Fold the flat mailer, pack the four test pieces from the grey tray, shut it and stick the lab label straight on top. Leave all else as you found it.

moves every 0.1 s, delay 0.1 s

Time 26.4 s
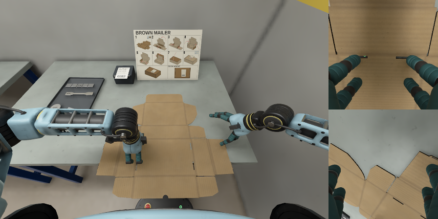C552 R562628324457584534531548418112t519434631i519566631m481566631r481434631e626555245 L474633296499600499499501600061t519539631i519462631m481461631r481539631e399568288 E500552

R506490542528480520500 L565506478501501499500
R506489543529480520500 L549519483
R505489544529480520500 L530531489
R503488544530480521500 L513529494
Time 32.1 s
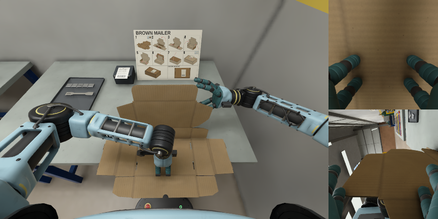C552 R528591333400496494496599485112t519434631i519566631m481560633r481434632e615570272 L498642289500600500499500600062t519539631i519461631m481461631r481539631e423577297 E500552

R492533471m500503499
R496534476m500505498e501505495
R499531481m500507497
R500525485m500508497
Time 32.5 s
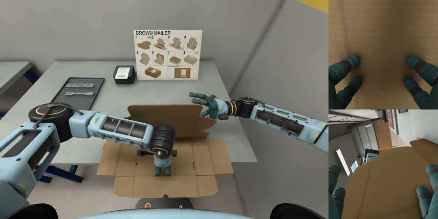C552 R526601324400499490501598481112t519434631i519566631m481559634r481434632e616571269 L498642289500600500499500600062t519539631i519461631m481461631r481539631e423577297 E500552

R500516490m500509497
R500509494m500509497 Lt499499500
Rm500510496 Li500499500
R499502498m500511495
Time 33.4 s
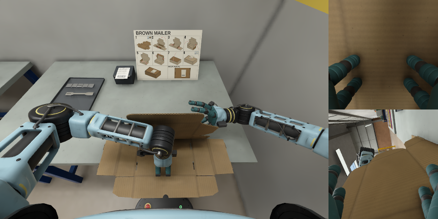C552 R526607321401500490501598482112t519434631i519566631m481562632r481434632e616572268 L498642289500600500499500600062t519539631i519461631m481461631r481539631e423577297 E500552

R501491520i500488500m500490499 Li500500501m500501500
R503490530t500510499i500489500m500488500r500510499
R504492536t500510500i500489500m500488500r500510500
R505495538t500511500i500489500m500488500r500510500 Li500499500
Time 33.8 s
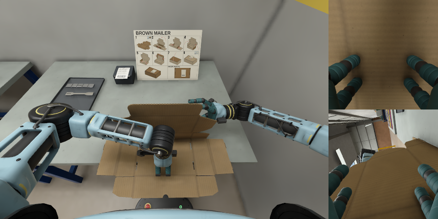C552 R526605325401500490502598482093t519446632i519555631m481555631r481444632e614573271 L498642289500600500499500600062t518539631i519461631m481461631r481539631e423577297 E500552

R510497537500500499500t500511500i500489500m500488500r500511500 Li500499500
R529498527504501496500t500504500i500496500m500495500r500510500 Li500499500
R552499516509502491500t500504500i500496500m500495500r500503500 Li500499500
R569500505513503487500i500496500r500504500e520479483 Li500499500
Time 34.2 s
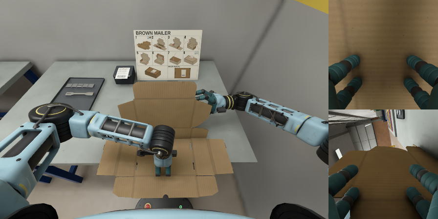C552 R530604337401501489503598482068t519459631i519543631m481542631r481457632e609574277 L499642289500600500499500600062t518539631i519461631m481461631r481539631e423577297 E500552

R576502496514503485500t500506499i500491499m500491499r500507499e524477475 Lt500500501i500501500
R567507479512504484500t500514498i500479497m500479497r500521497e528477465 Li500500501
R554514460509504484500t500499500i500500499m500501500r500501500e531475449 L498508500i500500501
R536520443506505485500i500505500 L498493502498499500500i500499500
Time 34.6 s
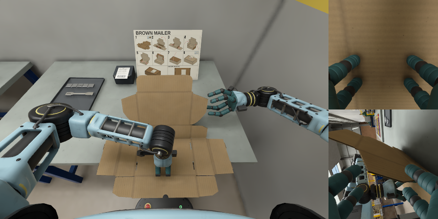C552 R549604338401514493515599494058t519463631i519537631m481537631r481462631e616567270 L498642289500600500499500600062t519539631i519461631m481461631r481539631e423577297 E500552

R522523431503505485500i500510501 L496477506500499500500i500499500
R513524425501506486500t500497500m500505500 L487465516i500500499e485478503
R508524421500506486500 L475461524t500500499r500500499
R506525419500506487500 L466466530i500501500m500499500r500499499
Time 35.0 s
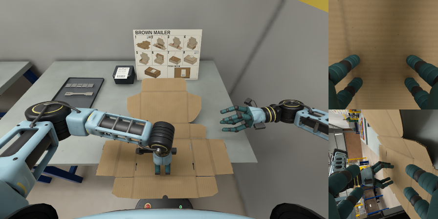C552 R561612318405533502533595499061t519461631i519538631m481538631r481462631e625559249 L497637290500600500498500600062t518539632i519460631m481462631r481540632e421574297 E500552

R505524424499505488500 L463473532
R503518444499503491500 L472482525
hold
L493497506
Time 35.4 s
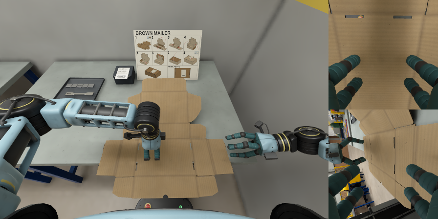C552 R564620295411545508545589496062t519461631i519539631m481539631r481462631e627549232 L487627300500600500498500600061t518539631i519461631m481461631r481539631e411567296 E500552

hold
hold
L499500499
L499500498501500500500
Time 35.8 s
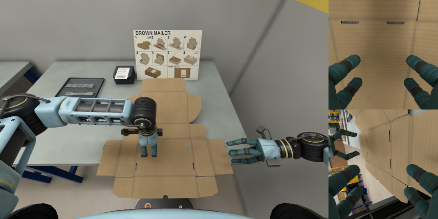C552 R564621292412546508546589496062t519461631i519539631m481539631r481462631e627548229 L486627302500600500499500600061t518539631i519461631m481461631r481539631e409566295 E500552

hold
B496500500
B485499501
B470498502
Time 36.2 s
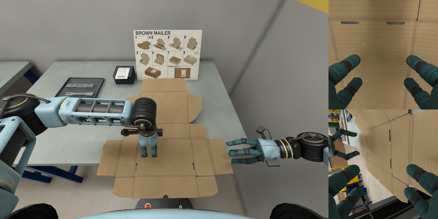C552 R564621292412546507546589496062t519461631i519539631m481539631r481462631e627548229 L486627301500600500498500600061t518539631i519461631m481461631r481539631e410566294 E500552

B455497502
B445496503
B441496503
L499500500 B444496503
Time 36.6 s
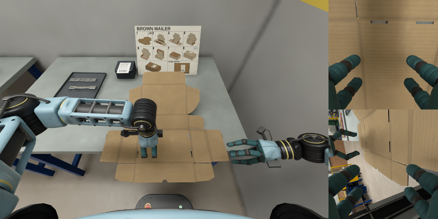C552 R564621291412546507546589496062t519461631i519539631m481539631r481462631e627547228 L486626300500600500499500600061t518539631i519461631m481461631r481539631e410566294 E500552

B451496502
B462497502
B477499501
hold
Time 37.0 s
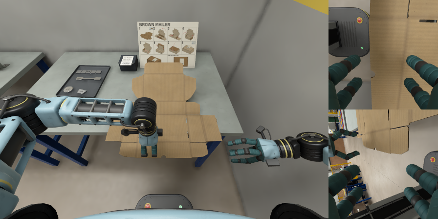C552 R564621293412546507546589496062t519461631i519539631m481539631r481462631e627548231 L486626302500600501499499600061t518539631i519461631m481461631r481539631e410567296 E500552

hold
R499501503
hold
hold
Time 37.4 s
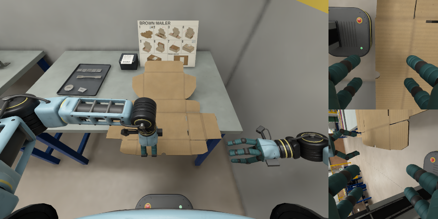C552 R564621292412547507546589495062t519461631i519539631m481539631r481462631e627548229 L486627301500600500498500600061t518539631i519461631m481461631r481539631e410566294 E500552

hold
hold
hold
hold
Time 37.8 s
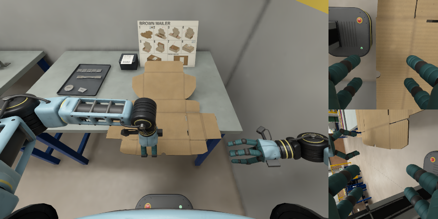C552 R564621292412546507546589496062t519461631i519539631m481539631r481462631e627548230 L486627302500600501499499600061t518539631i519461631m481461631r481539631e410567295 E500552

hold
hold
R489517494501505506500 L495502520
R479535491502509511500 L492504543
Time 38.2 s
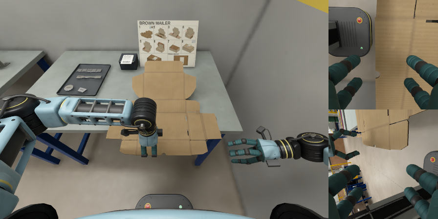C552 R564621292412546507546589496062t519461631i519539631m481539631r481462631e627548229 L486627301500600500498500600061t518539631i519461631m481461631r481539631e410567295 E500552

R468548491503512515500 L489506562
R460548494503512515500 L488507569500501500500
R451538500503510512500 L487507570
R443527506502508509500 L487509570
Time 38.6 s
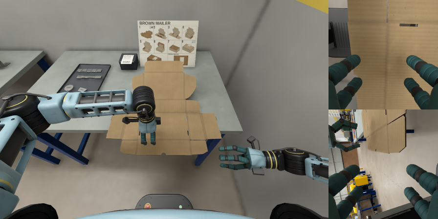C552 R556633290407533517532594494062t519461631i519539631m481539631r481462631e627555237 L483628317500600499499500600061t518539631i519461631m481461631r481539631e410566295 E500552

R437517510502505506500 L489520564501501499500
R434511511501503505500 L492533555
R433506512501502503500 L495541537
R436500511 L497541521
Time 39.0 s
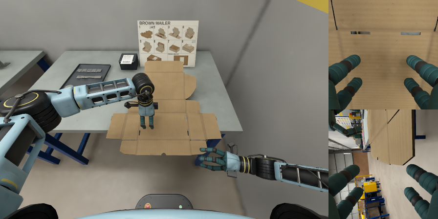C552 R541640293406524524524597494062t519461631i519539631m481539631r481462631e624566248 L480632336500600499500501600061t518539631i519461631m481461631r481539631e416567298 E500552

R453488508500500499500 L498529508
R472476504500499498500
R487467505499496495500 L498511499
R494464509499493493500 Li500499500
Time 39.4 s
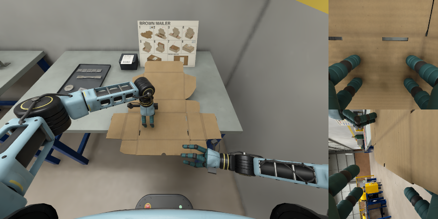C552 R522638296406523524522597494063t519461631i519539631m481539631r481462631e621573255 L480642344500600500500500600060t519538631i519462631m481461631r481539631e420571299 E500552

R495464515498491490500 Lt500501501
R495466521498490488500i500495500 Li500499501
R494470527498491487500i500492500 Li500499501
R494475532499492486500i500490501 Lt500502501m500500501r500500501
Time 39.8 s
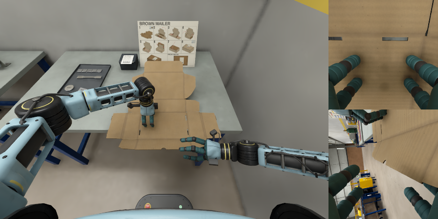C552 R520628300407532516531595494069t519461631i519545631m481539631r481462631e623565257 L480642345500600500500500600060t519538631i519461630m481461631r481539631e420571299 E500552

R494482535499495486500i500489501
R494489538499497486500i500489501
R495496539500499488500i500489500
R496502539500499490500i500489500 Lt500503500i500498501
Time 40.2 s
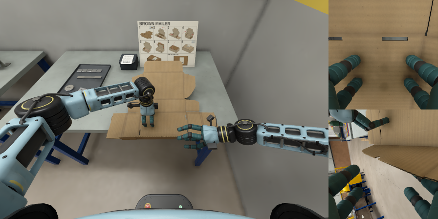C552 R519622308411544510543590494066t519461631i519543631m481539631r481462631e620557266 L480642345500600501499499600060t519538631i519461631m481461631r481539631e420571299 E500552

R497506534
R497507528i500491500 Lt499503500m500499501
R498506520
R499503509i500498500e497499505
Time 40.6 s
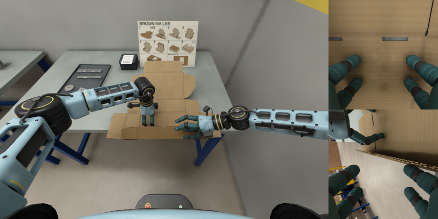C552 R519623318415552508552585494058t519461631i519535631m481539631r481462631e616554274 L480642345500600500499500600060t519538631i519462631m481461631r481539631e420571299 E500552

R500497490501500501500i500501500e505496493
R500492471501500504500i500503500
R502495456502501509500i500505500
R505502450502502513500i500507500 Li500497501
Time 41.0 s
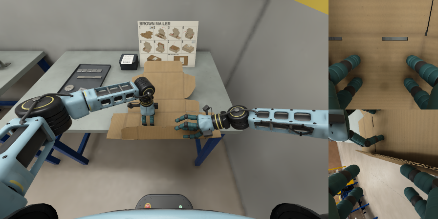C552 R519623318415552509551586494054t519461631i519531631m481539631r481462631e616554273 L480642345501600500499500600061t518539631i519461631m481461631r481539631e420571299 E500552

R512512454502502509500i500508500
R521519462501501500500i500507500
R530521473499498486500i500504500
R537521483497495474500i500501500e507486480
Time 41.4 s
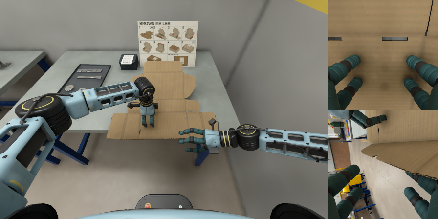C552 R522625303411543512543590495061t519461631i519538631m481539631r481462631e622559260 L480642345500600500499500600061t518539631i519461631m481461631r481539631e420571299 E500552

R541520490496493465500e505488484 Lt500503501
R543519495496493462500e502494489
R534515500497495470500e502497494 Lm500499500
R521509503499498481500 Lr500500499
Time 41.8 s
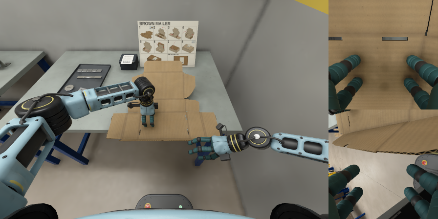C552 R534632297426568504567574497063t519461631i519539631m481539631r481461631e625556253 L480642345500600500499500600061t518539631i519461631m481461631r481539631e420571299 E500552

hold
hold
Lt500503500
Li500496501r500500501
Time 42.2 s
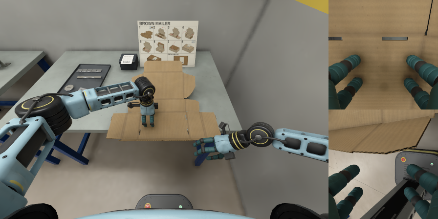C552 R540634298438578503578562498063t519461631i519539631m481539631r481461631e625555253 L480642345500600500499500600061t518539632i519461631m481461631r481539631e420571299 E500552

R501500501499500498500
R510504504499498488500
R520508508499497478500 Lm500498501
R528511512499496469500e493496523
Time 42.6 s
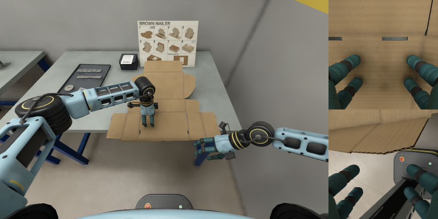C552 R541634298440580502580560498063t519461631i519539631m481539631r481461631e625555253 L480642345500600500500500600061t519539631i519461631m481461631r481539631e420571299 E500552

R531511517499496466500e490496530 Lt500502500
R527508524500498473500 Lm500498500
R520504532
R511496537
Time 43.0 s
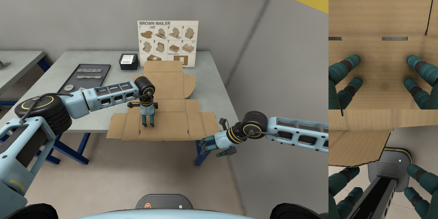C552 R550638302468595499595532501063t519461631i519539631m481539631r481461631e623554261 L480642345500600500500500600061t519539631i519461631m481461631r481539631e420571299 E500552

R504490538500500497500 Li500496500
R495485537t500501500
R486483534 Lr500501500
R477484529
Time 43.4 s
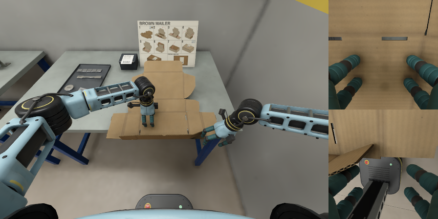C552 R554637312474597499597526501063t519461631i519539631m481539631r481461631e619553268 L480642345500600500500500600062t519539631i519461631m481461631r481539631e420571299 E500552

R470486523 Lt500503500
R464489517e480493529 Li500496501
R461493511t500499500e478494529
R459497504
